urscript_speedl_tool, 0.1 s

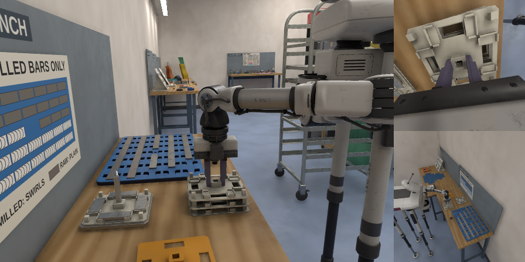R 41 318 709, 0 100 0, 100 0 7, 27. Base. Camera 377, -1 24 97, 100 3 0

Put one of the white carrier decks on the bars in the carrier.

speedl(in_tool([-0.005, -0.059, -0.122, 0.00, 0.00, 0.00]), a=5)
rq_move(213)
set_base([0.000, 0.000, 0.00])
